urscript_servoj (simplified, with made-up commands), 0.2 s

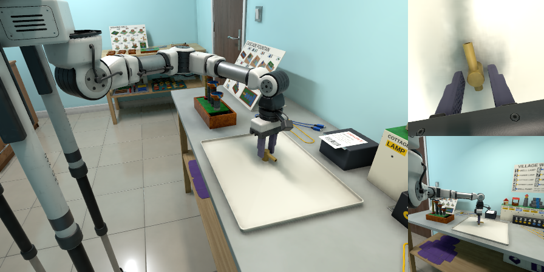R joints -35 87 95 103 94 87 12, 721 -141 837, -1 1 -100, -98 -18 1, 33. Torso joints 627. Base. Camera 315 -689 1262, 29 83 -48, 93 -35 -4
servoj([-0.6107, 1.5206, 1.6505, 1.7918, 1.6333, 1.5121, 0.2029])
rq_move(177)
set_torso([0.627])
set_base([0.000, 0.000, 0.0000])

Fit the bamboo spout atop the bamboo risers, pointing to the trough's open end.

servoj([-0.6119, 1.5170, 1.6566, 1.7909, 1.6395, 1.5064, 0.2043])
